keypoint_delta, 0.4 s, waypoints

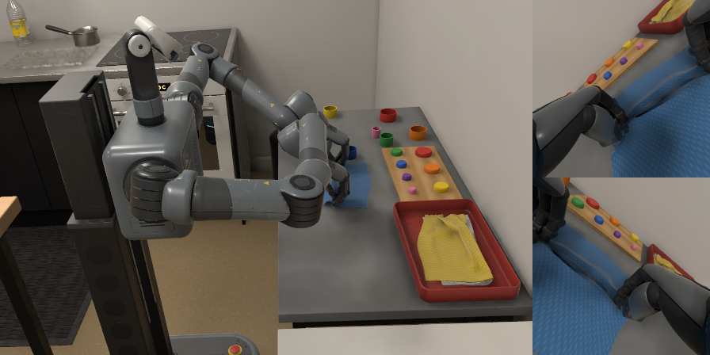R 138 812 1239, 0 100 -1, 99 0 -10, 0, tips 16 50 119, 24 54 125, 6 51 123, -13 47 120. L 164 809 1423, 1 100 0, -100 1 10, 0, tips 18 -43 121, 25 -58 124, 6 -54 127, -13 -48 121. Base. Camera 829, -3 51 86, 100 7 0

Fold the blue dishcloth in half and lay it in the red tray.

R500496501500501499500501499t505523486i498478489m500492495r500501501 L500497500499501500499501500t504470484i498519491m500519490r500499500 B500500500
